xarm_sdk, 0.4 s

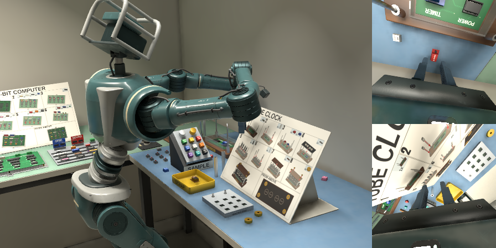R 382 -233 1007, 0 0 -100, -69 -73 0, 32. L 632 115 857, 0 1 -100, 1 100 1, 32. Base. Camera -531 -1579 1512, 44 85 -28, 88 -47 -5
right.set_servo_cartesian([381.9, -233.1, 1006.9, 179.8, 0.2, -43.5])
right.set_gripper_position(245)
left.set_servo_cartesian([632.1, 115.1, 857.4, 179.4, -0.1, 179.6])
left.set_gripper_position(245)
base.move(0.0, 0.0, 0.0)

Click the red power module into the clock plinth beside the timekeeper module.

right.set_servo_cartesian([382.1, -233.0, 1006.8, 179.8, 0.2, -43.5])
left.set_servo_cartesian([630.7, 116.4, 822.3, 179.4, -0.1, 180.1])
base.move(0.2, 0.1, 0.0)
